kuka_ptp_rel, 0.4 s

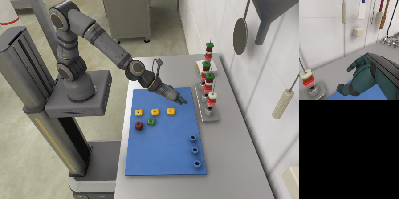R joints 27 11 0 117 105 8 -54, 542 -186 205, 59 33 -73, 50 -87 0, 24, tips 13 14 104, 13 65 105, 5 36 62. Torso joints 577. Base. Camera 463 -767 794, -6 70 -71, 100 1 -7

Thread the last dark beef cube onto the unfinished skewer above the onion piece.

PTP_REL {A1 11.32, A2 2.61, A3 -5.33, A4 6.77, A5 -8.79, A6 24.23, A7 -13.60}
GRIP(24.2)
